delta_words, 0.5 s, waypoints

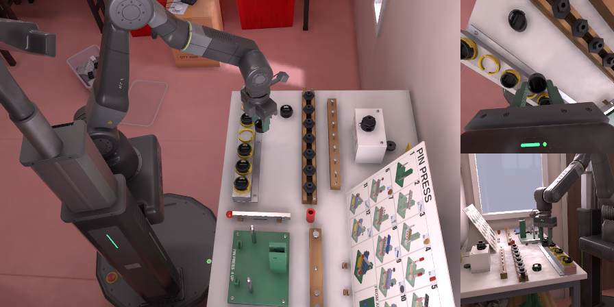R -23 1059 830, 0 100 0, 61 0 -79, 38. Base. Camera 1155, -9 82 56, 99 11 0

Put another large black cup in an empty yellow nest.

R left 41 up 6 near 2 cw 43 close 38
